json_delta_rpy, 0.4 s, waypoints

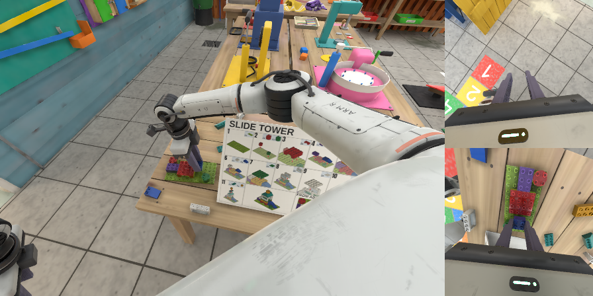R 518 -142 57, -12 -17 -98, 83 -57 0, 31. L 373 355 89, -2 39 -92, 100 4 0, 37. Base. Head -29 50. Camera 137 -37 612, 56 -31 -77, -48 -88 0

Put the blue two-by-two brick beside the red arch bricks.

{"right": {"position": {"x": -0.5, "y": -0.4, "z": -18.7}, "rotation": {"roll": 0.0, "pitch": 0.0, "yaw": 0.5}, "grip": 0.16}, "left": {"rotation": {"roll": 0.1, "pitch": 0.0, "yaw": 0.0}}, "base": {"forward": -0.1, "left": 0.0, "turn_left": 0.0}}
